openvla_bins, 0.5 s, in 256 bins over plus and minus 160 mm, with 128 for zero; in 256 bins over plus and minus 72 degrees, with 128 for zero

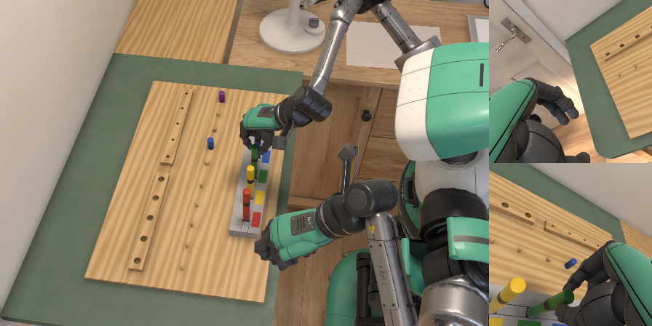R 25 -36 1249, -5 58 82, -88 -41 24, 4, tips 16 33 124, 16 59 125, 6 45 63, -10 43 56, -22 42 50. L 76 152 938, 1 59 80, 100 0 -1, 42, tips 15 -18 124, 23 -75 125, 6 -75 125, -10 -40 66, -21 -39 59. Base. Camera 1121, 0 -60 -80

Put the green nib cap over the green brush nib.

128 128 127 128 128 128 21 127 117 131 127 138 131 128 128 128 128 128 128 128 128 128 128 128 128 128 128 128 111 128 128 128 128 128 128 128 128 128 128 128 128 128 128 128 128 128 128
